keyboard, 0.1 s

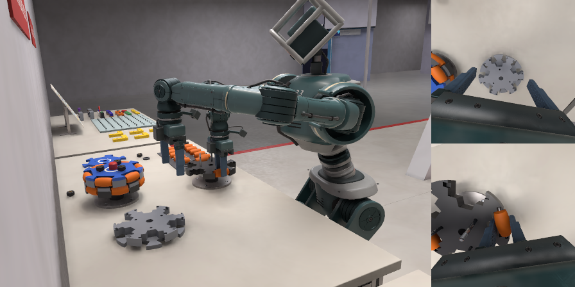R 4 417 1187, 1 100 0, 44 0 -90, 28. L -132 305 942, -1 100 0, 45 1 -90, 110. Base. Camera 480, -1 26 97, 100 4 0

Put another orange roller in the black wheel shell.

R> z14
